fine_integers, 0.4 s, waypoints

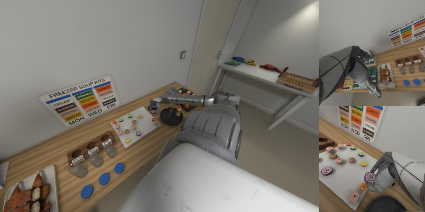R 456 -582 122, 5 28 -96, 99 -14 1, 22, tips 14 24 134, 17 76 135, 7 47 70, -11 45 62. L 472 118 636, 0 0 -100, -100 0 0, 104, tips 9 10 133, 25 -112 135, 6 -113 135, -11 -113 131. Base. Head -59 43. Camera 96 -74 764, 37 -63 -68, -86 -51 0
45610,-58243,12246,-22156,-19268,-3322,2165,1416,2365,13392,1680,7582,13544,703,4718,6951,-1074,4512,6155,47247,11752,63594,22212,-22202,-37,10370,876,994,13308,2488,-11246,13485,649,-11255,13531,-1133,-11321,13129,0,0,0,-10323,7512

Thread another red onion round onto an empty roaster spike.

42450,-65777,17752,-21590,-19717,-3295,665,1482,3466,13208,1791,6530,13336,703,4818,6751,-1073,4596,6029,47306,11785,63574,22213,-22198,-28,10370,876,994,13308,2488,-11246,13485,649,-11255,13531,-1133,-11321,13129,-5,12,3,-10318,7512
